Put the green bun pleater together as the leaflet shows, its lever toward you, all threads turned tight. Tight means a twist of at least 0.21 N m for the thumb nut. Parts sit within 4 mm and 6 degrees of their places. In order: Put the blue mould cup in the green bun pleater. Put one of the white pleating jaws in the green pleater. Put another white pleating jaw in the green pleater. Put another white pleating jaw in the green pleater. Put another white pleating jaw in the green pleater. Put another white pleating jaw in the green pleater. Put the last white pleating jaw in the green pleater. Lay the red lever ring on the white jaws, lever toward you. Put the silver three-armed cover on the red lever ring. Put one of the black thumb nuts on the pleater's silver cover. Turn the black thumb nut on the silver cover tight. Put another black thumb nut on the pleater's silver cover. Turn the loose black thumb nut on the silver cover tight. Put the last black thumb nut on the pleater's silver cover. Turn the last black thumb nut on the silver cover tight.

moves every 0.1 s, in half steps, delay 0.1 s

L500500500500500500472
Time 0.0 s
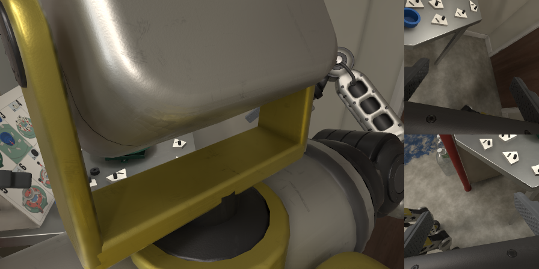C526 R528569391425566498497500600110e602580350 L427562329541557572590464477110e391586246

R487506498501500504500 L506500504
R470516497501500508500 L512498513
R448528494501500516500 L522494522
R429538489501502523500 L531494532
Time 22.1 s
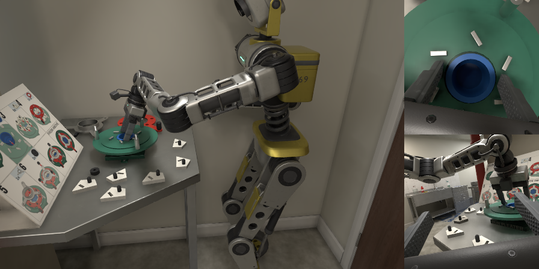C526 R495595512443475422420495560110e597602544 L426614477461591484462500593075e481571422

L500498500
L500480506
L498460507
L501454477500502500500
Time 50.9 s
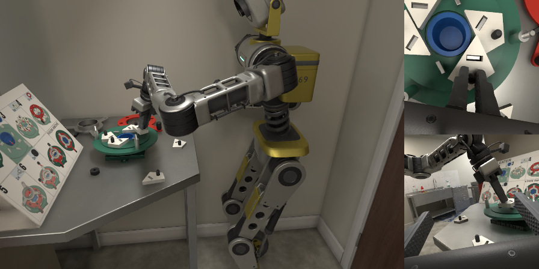C526 R495595512443475422420495560110e597602544 L444607480470593520554500584010e486564402

L500512500
L500512500
L500512500
L500510500
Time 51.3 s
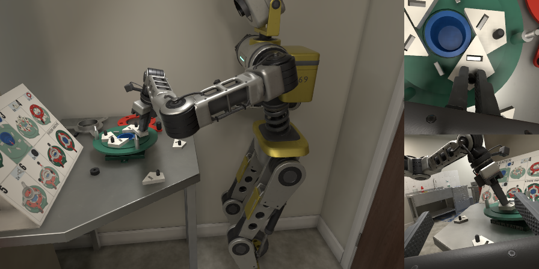C526 R495595512443475422420495560110e597602544 L443610480470593520554499584010e486565402

L500510500
hold
hold
hold
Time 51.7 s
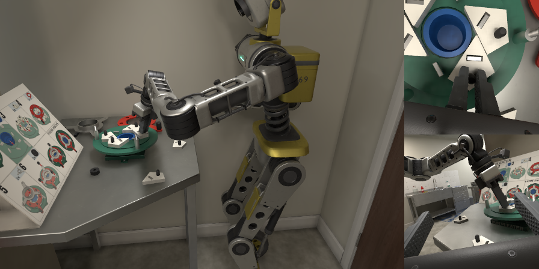C526 R495595512443475422420495560110e597602544 L443611481469593520554500584010e486566402

L500502500499500498511
hold
hold
hold
hold
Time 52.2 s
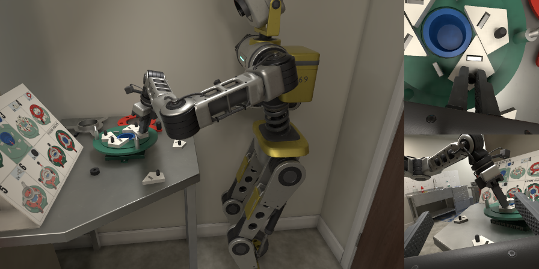C526 R495595512443475422420495560110e597602544 L443611481470593520554500584010e486566403

hold
L503490497
L509468495
L528460497501496502500
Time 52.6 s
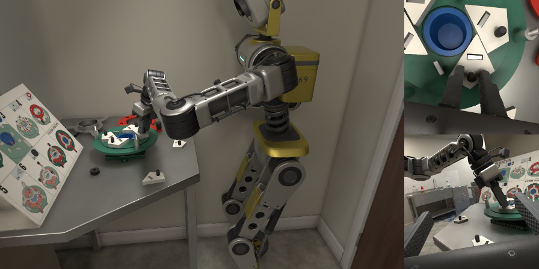C526 R495595512443475422420495560110e597602544 L444610480470593520554500584021e486566402

L560472504501488502500
L581494510501482502500
L590516511501480502500
L592534511501482502500
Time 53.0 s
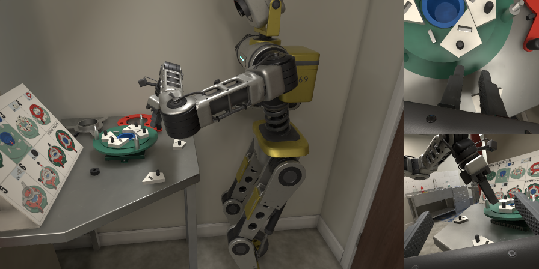C526 R495595512443475422420495560110e597602544 L458606481467593517545500589021e486565401

L587542510501482502500
L569546507501484502500
L541546504500488500500
L520534502500492500500
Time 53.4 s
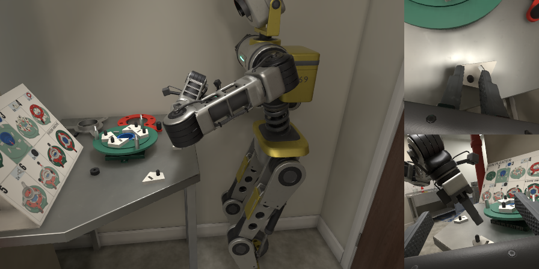C526 R495595512443475422420495560110e597602544 L475615483463592513534500594021e488572404

hold
hold
L498500501
hold
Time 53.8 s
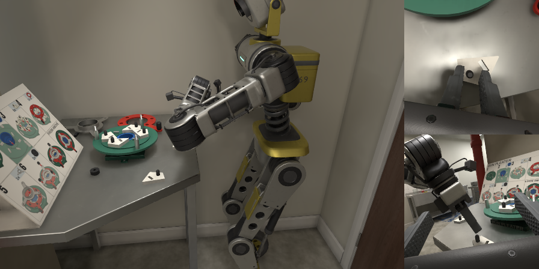C526 R495595512443475422420495560110e597602544 L476618483463592512531500595021e488575405

L500508500
L498520501500502500500e501500497
L498526501
L498524501
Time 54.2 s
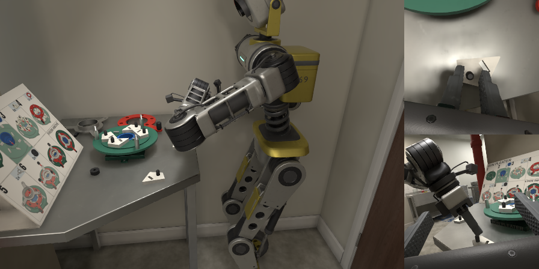C526 R495595512443475422420495560110e597602544 L476621483463592512532500595021e489575405

L500522500
L500520500
L500514500
L499506498
